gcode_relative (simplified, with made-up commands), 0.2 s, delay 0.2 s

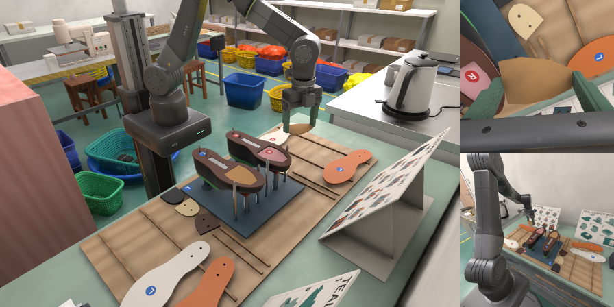R 582 134 206, 5 -3 -100, 41 91 0, 84. Base. Camera 997 -575 650, -59 58 -56, 71 70 -3

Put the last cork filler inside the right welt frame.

G91 G1 X-3.1 Y-28.6 Z-2.2 A0.7 B0.6 C-16.7 S83.2
